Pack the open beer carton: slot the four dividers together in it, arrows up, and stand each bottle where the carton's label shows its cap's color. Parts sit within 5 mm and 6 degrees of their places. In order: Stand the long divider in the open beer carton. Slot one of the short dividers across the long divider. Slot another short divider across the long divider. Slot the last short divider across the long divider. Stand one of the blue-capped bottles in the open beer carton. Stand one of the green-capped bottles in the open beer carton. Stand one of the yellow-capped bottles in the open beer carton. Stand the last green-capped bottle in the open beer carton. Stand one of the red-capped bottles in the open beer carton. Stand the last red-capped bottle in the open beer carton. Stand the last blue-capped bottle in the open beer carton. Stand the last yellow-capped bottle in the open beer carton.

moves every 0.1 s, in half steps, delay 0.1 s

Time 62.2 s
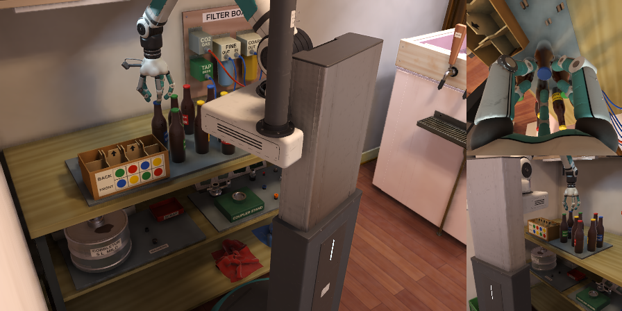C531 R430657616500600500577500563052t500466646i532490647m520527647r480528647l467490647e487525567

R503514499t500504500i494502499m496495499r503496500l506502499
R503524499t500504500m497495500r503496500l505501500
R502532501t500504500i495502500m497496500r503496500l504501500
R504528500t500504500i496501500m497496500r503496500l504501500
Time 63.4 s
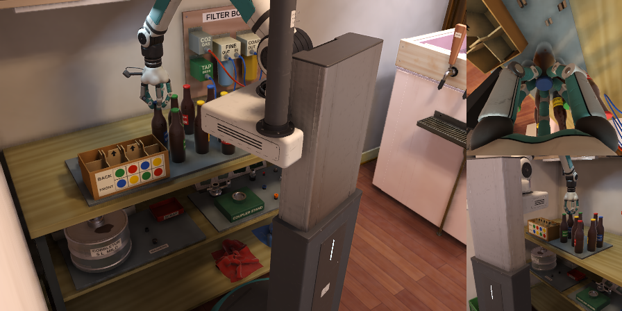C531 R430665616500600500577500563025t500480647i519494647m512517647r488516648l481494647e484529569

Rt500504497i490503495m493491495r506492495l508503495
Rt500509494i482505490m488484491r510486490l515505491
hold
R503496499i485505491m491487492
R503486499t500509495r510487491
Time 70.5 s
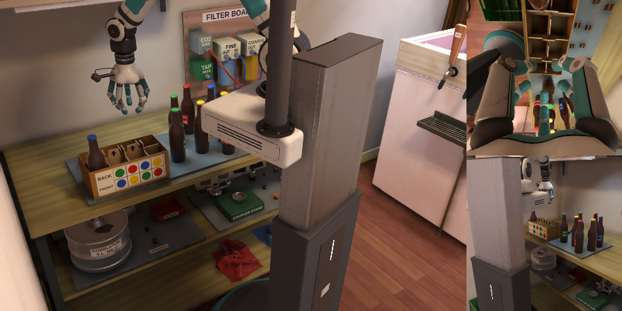C531 R421647575499600500532501595053t500466647i532489646m520528647r480528647l468489646e489513545

R581518571
R579520570
R578524569501500498500
R574528567
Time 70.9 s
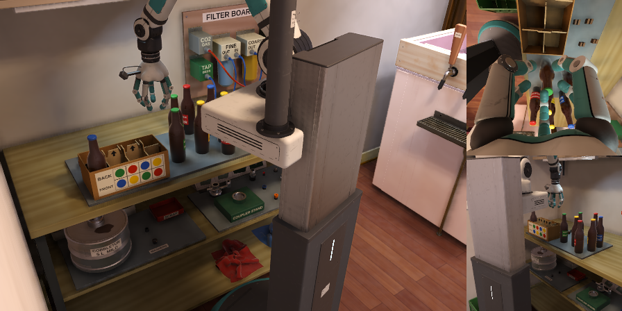C531 R438652590499600500532501595053t500466647i532489646m520528647r480528647l468489646e494512552

R564528556
R551522544
R531514525
R514506511
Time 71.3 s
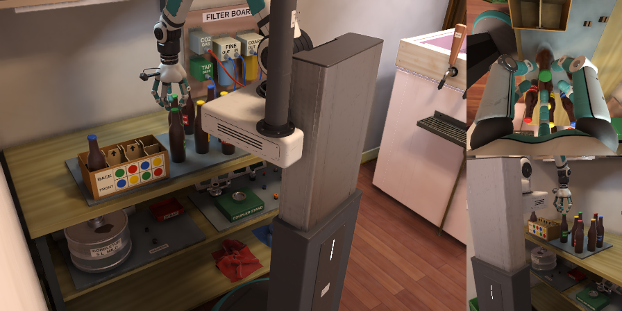C531 R449657600500600500532500595053t500466647i532489646m520528647r480528647l468489646e496514558

R506500501
hold
R503498499
hold
R502500501t500502500i499501500m499499500r501499500l501501500
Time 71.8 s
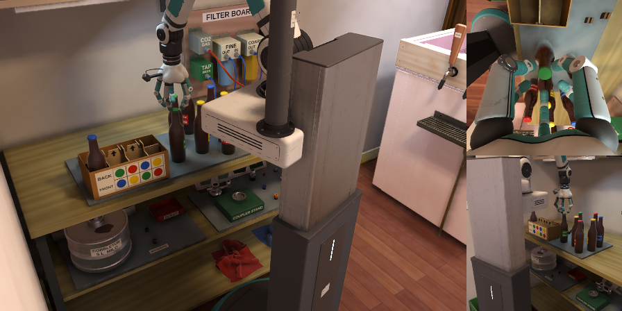C531 R449657600500600500532500595053t500466647i532489646m520528647r480528647l468489646e496514559

R502506501t500505500i496502500m497496500r503496500l504502500
R502512501t500505500
R503524499t500505500i495501500m497496500r503496500l504501500
R503532499t500505500i495501500m497496500r503496500l504501500
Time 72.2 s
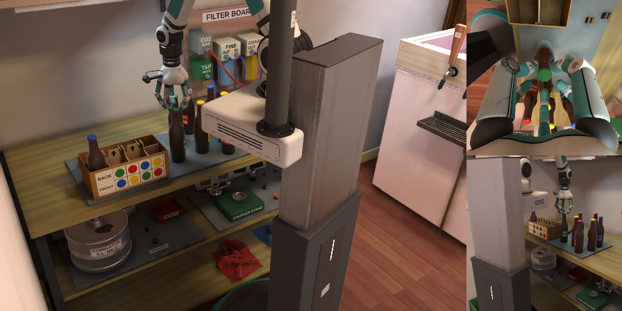C531 R449660600500600500532500595043t500471647i529491646m518524647r482524647l471491646e495516560

R502530501t500505500i495501500m497496500r503496500l504501500
R502518501t500505500i495502500m497496500r503496500l504501500
R503508499t500505500i495502500m497496500r503496500l504501500
Rt500505500i495502500m497496500r503496500l504501500
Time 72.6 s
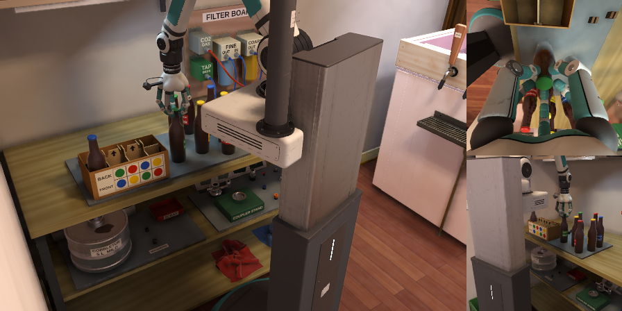C531 R449665600500600500532500595032t500477647i523493647m514520647r486520647l476492646e492518562

Rt500505500i495502500m497496500r503496500l504501500
Rt500505500i495502500m497496500r503495500l504502500
Rt500500499i495502500m497496500r503495500l504502500
Rt500500499i499500499m500499499r501499499l504502500
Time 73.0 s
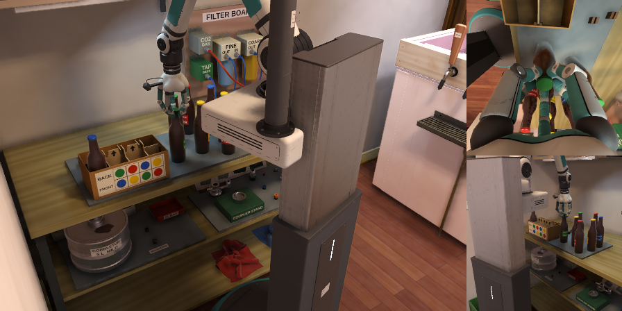C531 R449665600500600500532500595024t500480647i519494648m512516648r488516648l480494647e492518562

Ri500500499m500500499l505501500
R504496500t500504498i494502497m496495497r504495497l503501498
R504486500t500510495i485505493m491488493r509488493l510503494
R502470501t500512494i481506490m488485490r510485491l513504491
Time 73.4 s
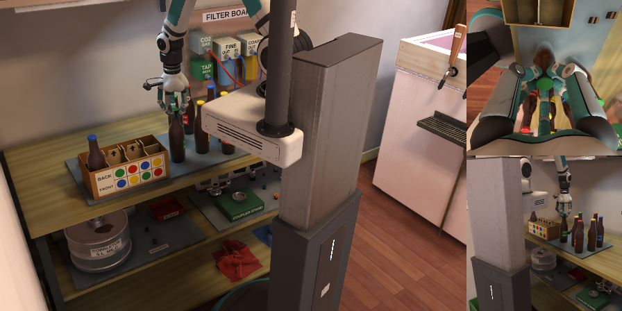C531 R449664600500600500532500595022t500480646i518494647m511515647r489515647l482494646e493518562

R498440499t500513493i481507489m489485490r511485490l516505490
R496414495500498500500t500514493i480507488m488484489r513484489l517506490
R487394490500496500500t500515492i478508486m487482487r514482487l519506488
R476390486
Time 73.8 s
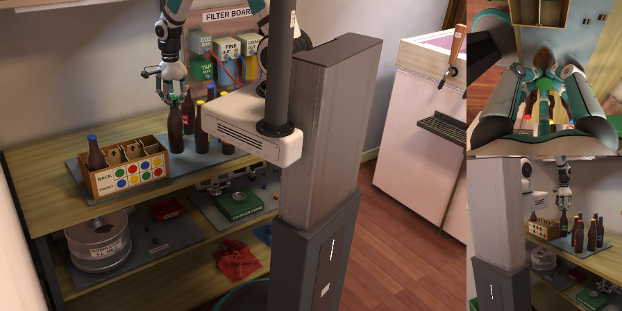C531 R447649599500600500531500595020t500481646i517494647m511515646r489514647l482494646e500510554

R458398477500496500500
R441414470
R424434464
R412450460497496501500
